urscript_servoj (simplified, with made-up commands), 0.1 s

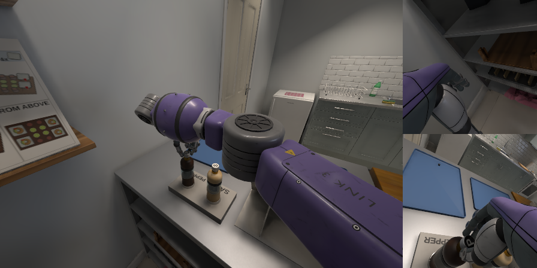R joints 107 -9 -92 41 59 -105 111, 595 3 1099, 0 0 -100, 42 -91 0, 20, tips 14 29 125, 24 63 125, 6 64 125, -11 44 55. L joints -7 5 -7 90 -22 -37 40, 304 200 654, 0 -1 -100, -96 -30 0, 96, tips 15 12 123, 21 -106 124, 4 -106 125, -13 -107 122. Torso joints 508. Base. Head -6 29. Camera 129 -9 1431, 87 -9 -48, -10 -100 0
right: servoj([1.8645, -0.1633, -1.6126, 0.7233, 1.0363, -1.8364, 1.9440])
right: rq_move(203)
right: set_thumb([0.014, 0.029, 0.125])
right: set_index([0.024, 0.063, 0.125])
right: set_middle([0.006, 0.064, 0.125])
right: set_ring([-0.011, 0.044, 0.055])
left: servoj([-0.1200, 0.0885, -0.1213, 1.5791, -0.3853, -0.6394, 0.7039])
left: rq_move(0)
left: set_thumb([0.015, 0.012, 0.123])
left: set_index([0.021, -0.106, 0.124])
left: set_middle([0.004, -0.106, 0.125])
left: set_ring([-0.013, -0.107, 0.122])
set_torso([0.508])
set_base([0.000, 0.000, 0.0000])
set_head([-0.0991, 0.4979])

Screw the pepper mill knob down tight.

right: servoj([1.8645, -0.1437, -1.6117, 0.7688, 1.0337, -1.8319, 1.9401])
right: rq_move(193)
right: set_thumb([0.014, 0.027, 0.125])
right: set_index([0.024, 0.065, 0.125])
right: set_middle([0.006, 0.065, 0.125])
set_base([0.000, 0.000, 0.0001])
set_head([-0.0974, 0.4964])
